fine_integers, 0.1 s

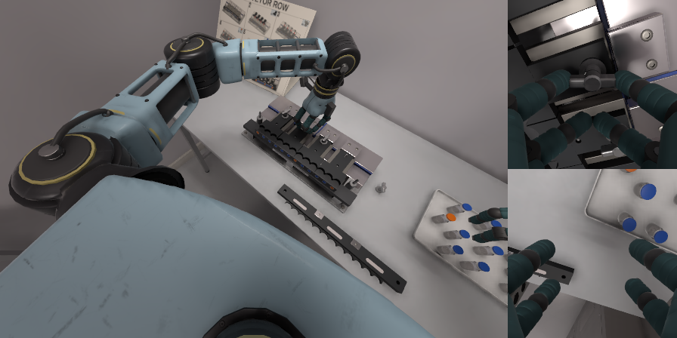R 381 -369 195, 0 0 -100, 20 -98 0, 56, tips 19 -36 131, 19 36 131, -19 36 131, -19 -36 131. L 516 68 113, -1 0 -100, 85 -52 -1, 31, tips 19 23 131, 19 -23 131, -19 -8 127, -19 9 127. Base. Camera 106 30 550, 38 23 -90, 52 -86 0
38120,-36897,19517,-31258,-3101,13,5601,1859,-3623,13117,1857,3598,13077,-1857,3617,13082,-1857,-3604,13072,51623,6839,11272,-27370,-15387,137,3053,1882,2325,13104,1857,-2347,13116,-1857,-769,12686,-1857,856,12690,0,0,0

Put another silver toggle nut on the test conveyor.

38144,-36870,19522,-31272,-3103,37,5632,1859,-3585,13120,1857,3657,13079,-1857,3644,13084,-1857,-3670,13071,51394,7060,11224,-28663,-12770,152,1561,1882,1425,12904,1857,-947,12716,-1857,-571,12605,-1857,657,12612,7,6,-3
